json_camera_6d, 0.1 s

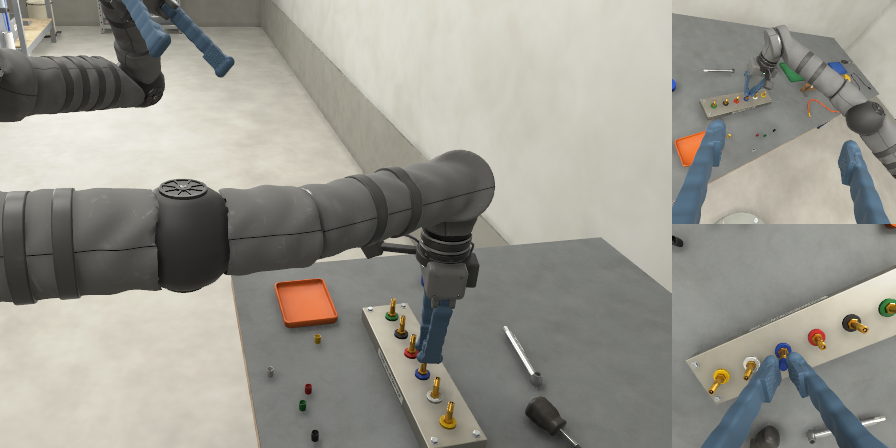R 130 175 842, -4 88 48, 1 -48 88, 8. L -194 -229 819, 61 76 -24, -41 5 -91, 124. Camera 1469, 5 -88 -47
{"right": {"position": [0.130, 0.175, 0.842], "rotation": [-0.999, -0.040, -0.014, 0.007, -0.477, 0.879], "gripper": 0.008}, "left": {"position": [-0.194, -0.229, 0.819], "rotation": [0.678, -0.650, -0.342, -0.413, 0.047, -0.910], "gripper": 0.124}}

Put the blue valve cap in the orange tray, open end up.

{"right": {"position": [0.130, 0.173, 0.845], "rotation": [-0.775, 0.270, -0.571, -0.631, -0.395, 0.668], "gripper": 0.006}, "left": {"position": [-0.194, -0.230, 0.820], "rotation": [0.678, -0.650, -0.342, -0.413, 0.047, -0.910], "gripper": 0.124}}
